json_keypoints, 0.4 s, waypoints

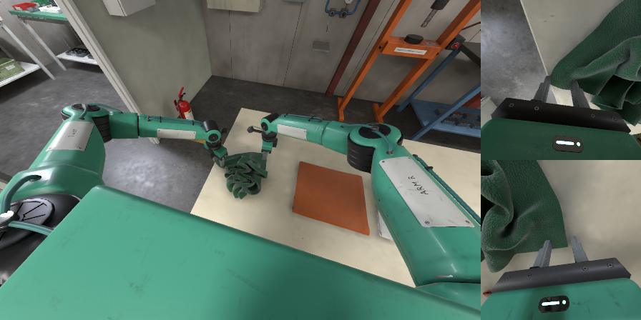R 656 52 815, -5 0 -100, 99 12 -5, 40. L 540 269 816, -2 -5 -100, -40 -91 5, 41. Base. Head 17 54. Camera 124 23 1491, 55 17 -82, 30 -95 0
{"right": {"points": [661.9, 52.6, 934.8, 626.2, 48.9, 816.5, 685.6, 56.0, 813.5]}, "left": {"points": [541.9, 274.7, 935.5, 527.5, 240.9, 817.2, 552.2, 297.0, 814.1]}, "base": [0.0, 0.0, 0.000], "head": [0.302, 0.951]}

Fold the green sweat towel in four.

{"right": {"points": [659.1, 53.0, 932.2, 626.8, 49.6, 813.6, 680.2, 56.0, 811.1]}, "left": {"points": [541.5, 273.1, 933.4, 527.7, 242.1, 815.1, 549.7, 292.2, 812.1]}, "base": [0.0, -0.1, 0.000]}
